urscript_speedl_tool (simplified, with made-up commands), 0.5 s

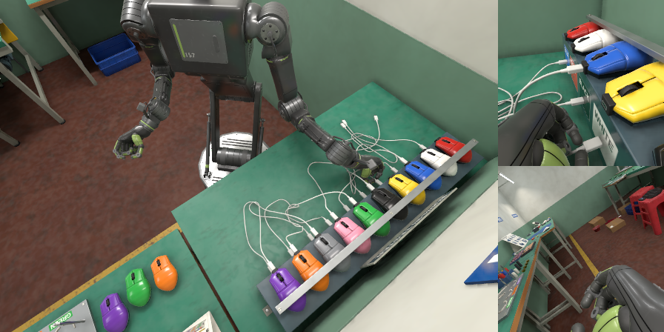R -487 749 451, 1 35 -94, -100 1 0, 10, tips 17 29 107, 18 65 108, 6 43 74, -10 40 66, -22 39 59. L 413 823 377, 36 82 -45, -80 2 -61, 0, tips 17 -38 107, 18 -60 108, 6 -43 74, -10 -40 66, -21 -39 59. Base. Camera 855, -5 87 48, 100 5 0

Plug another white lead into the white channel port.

right: speedl(in_tool([0.000, 0.000, 0.000, 0.00, 0.00, 0.00]), a=5)
right: rq_move(228)
right: set_thumb([0.000, 0.000, 0.000])
right: set_index([0.000, 0.000, 0.000])
right: set_middle([0.000, 0.000, 0.000])
right: set_ring([0.000, 0.000, 0.000])
right: set_little([0.000, 0.000, 0.000])
left: speedl(in_tool([-0.001, -0.008, 0.000, 0.00, 0.00, 0.00]), a=5)
left: rq_move(255)
left: set_thumb([0.002, -0.025, -0.015])
left: set_index([0.004, 0.022, -0.014])
left: set_middle([0.000, 0.000, -0.009])
left: set_ring([0.000, 0.000, -0.009])
left: set_little([0.001, 0.000, -0.008])
set_base([0.000, 0.000, 0.000])
